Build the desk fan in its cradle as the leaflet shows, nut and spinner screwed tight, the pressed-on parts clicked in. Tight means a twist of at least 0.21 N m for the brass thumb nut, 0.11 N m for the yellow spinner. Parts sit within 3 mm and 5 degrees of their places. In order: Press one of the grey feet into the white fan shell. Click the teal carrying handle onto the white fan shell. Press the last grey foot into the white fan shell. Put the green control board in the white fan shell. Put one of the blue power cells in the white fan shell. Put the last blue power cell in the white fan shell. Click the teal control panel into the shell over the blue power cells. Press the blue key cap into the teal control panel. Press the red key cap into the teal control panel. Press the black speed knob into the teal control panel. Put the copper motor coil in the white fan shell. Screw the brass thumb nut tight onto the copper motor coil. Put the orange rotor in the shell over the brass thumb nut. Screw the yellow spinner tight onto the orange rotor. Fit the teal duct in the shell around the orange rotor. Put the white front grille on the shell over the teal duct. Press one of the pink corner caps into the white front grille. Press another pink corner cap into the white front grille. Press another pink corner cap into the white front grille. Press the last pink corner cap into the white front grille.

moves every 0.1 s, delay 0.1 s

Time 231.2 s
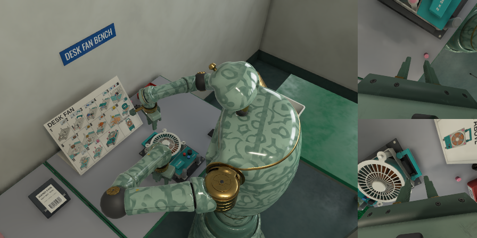C549 R466785485500600500442500581034e529741518 L484789407500600500591500458034e454707346

R494515545e512507503 L518526489
R494515545 L512517493
R494515545 L506508496
R494515546
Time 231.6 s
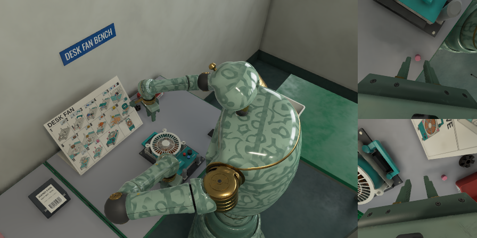C549 R463791505500600499443501582034e534743520 L490799403500600500590500457034e455716346

R494514544 L500500500
R495513540 L500500500
R496510531
R497507521
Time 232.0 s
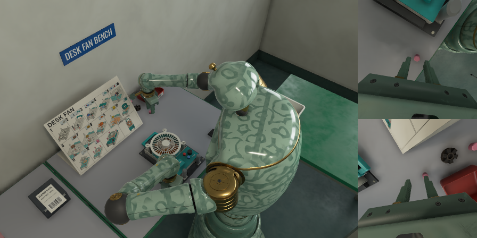C549 R461798523500600499443501582034e534742521 L490800403500600500590500457034e455716345

R498502510
R499500503
hold
hold
R500499499
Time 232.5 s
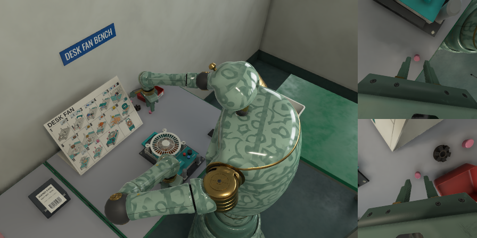C549 R460799527500600500443500582034e533742521 L490800403500600500590500457034e455716345

hold
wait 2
R499507500499501500500
R498514500
R498517500499500500500
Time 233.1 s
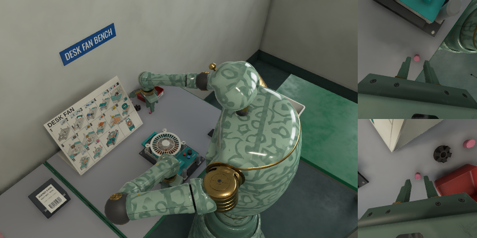C549 R460801527500600499443501582034e532742520 L490799403500600500590500457034e455716345

R499515500
R500510500
R500505500
R500502500
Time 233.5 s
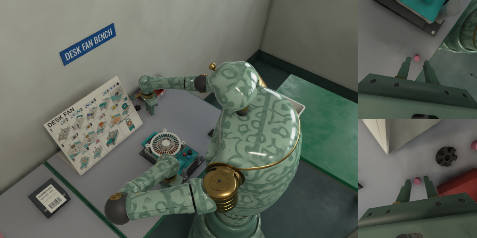C549 R459807527500600498443501582034e531744518 L490800403500600500590500457034e455716345

hold
hold
R501499500500500500475
hold
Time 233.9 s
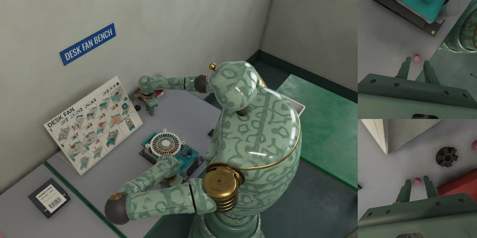C549 R459807527500600498443501582017e531744517 L490800403500600500590500457034e455716345

hold
hold
R501498499
R503489496
R506479491500499500500
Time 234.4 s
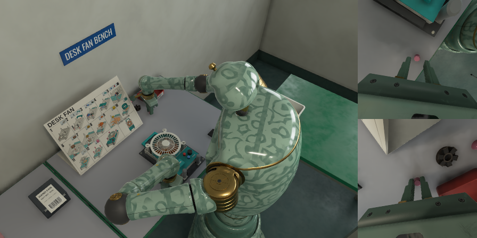C549 R459807527500600498443501582016e531744518 L490800403500600500590500457034e455716345

R514477480500497500500
R523479468500496500500
R528482460499496499500
R530483458499495499500
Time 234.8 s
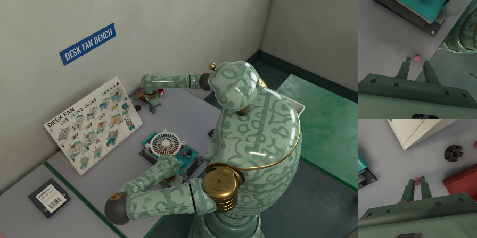C549 R465798519499600499440500580016e538744522 L490800403500600500590500457034e455716345

R530484457500495499500
R530484457499495499500
R531484457499495499500
R531483456499495499500
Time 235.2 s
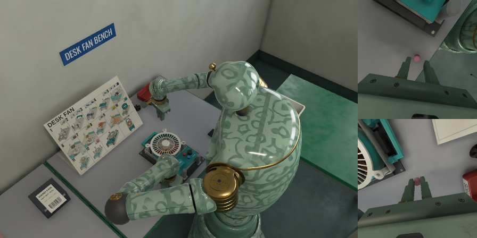C549 R478791501499600500435500576016e546744527 L490800403500600500590500457034e455716345

R530484456500495499500
R531485456500495499500e495497500
R531487456500495499500
R531490456499495500500
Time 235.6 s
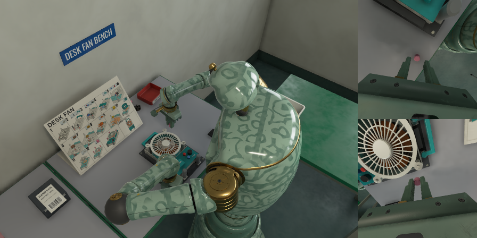C549 R492783481499600500429499570016e545741528 L490800403500600500590500457034e455716345

R529494458499495500500
R526499462500496499500
R517506474500497499500
R510512485e501514491
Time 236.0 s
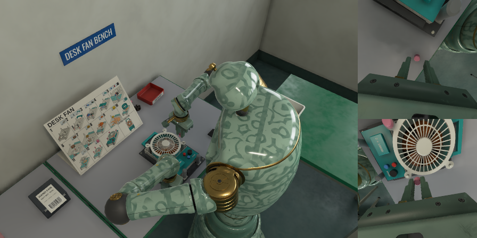C549 R503782465499600500425499566016e540741526 L490799403500600500590500457034e455716345

R505509494
hold
hold
hold
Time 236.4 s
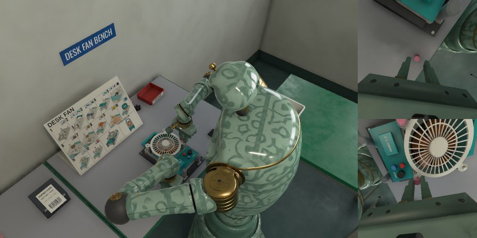C549 R506785462500600500424500565016e541745523 L490799403500600500590500457034e455716345

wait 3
R499499499 L500507499
R499500499499500500500 L499514498
R500504499 L500517498
R500508500 L500515499
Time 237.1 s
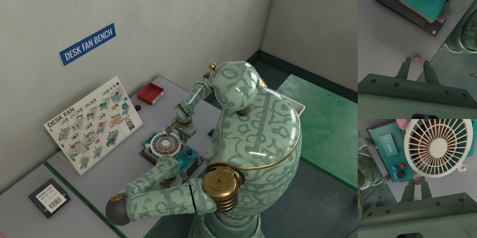C549 R505785461500600499424500565016e541745523 L490803402500600500590500457034e456719345

R501508500 L500510500
R500507500 L500505500
R500504500
hold
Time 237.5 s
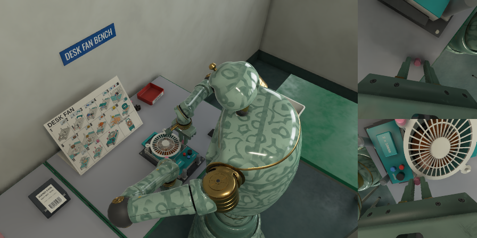C549 R505788461500600499424501565016e542747523 L490807402500600500590500457034e457722345

L500500500500500500475
hold
hold
hold
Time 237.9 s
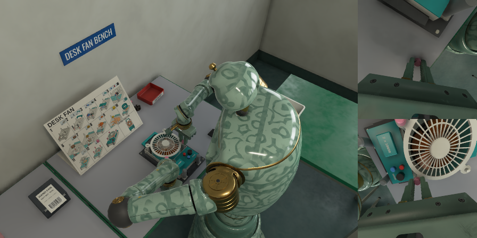C549 R505788461500600499424501565016e542747523 L490807402500600500590500457017e457722345

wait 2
R500502500500500500510
R500502500500500500506
hold
L501500500
